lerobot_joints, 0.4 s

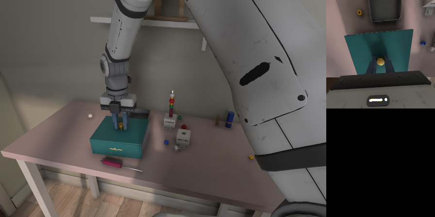R joints -39 42 99 -1 39 42, 496 350 82, 1 -1 -100, -3 -100 1, 22. Torso joints 510. Base. Camera -28 170 468, 86 5 -50, 8 -100 4
{"j1.pos": -39.1, "j2.pos": 42.4, "j3.pos": 98.8, "j4.pos": -1.2, "j5.pos": 38.8, "j6.pos": 41.9, "grip.pos": 20, "t1.pos": 509.7, "forward.pos": 0.0, "left.pos": 0.0, "turn_left.pos": 0.0}

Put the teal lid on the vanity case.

{"j1.pos": -38.7, "j2.pos": 42.6, "j3.pos": 98.8, "j4.pos": -0.4, "j5.pos": 38.7, "j6.pos": 40.9, "grip.pos": 15, "t1.pos": 509.6, "forward.pos": 0.0, "left.pos": 0.0, "turn_left.pos": 0.0}
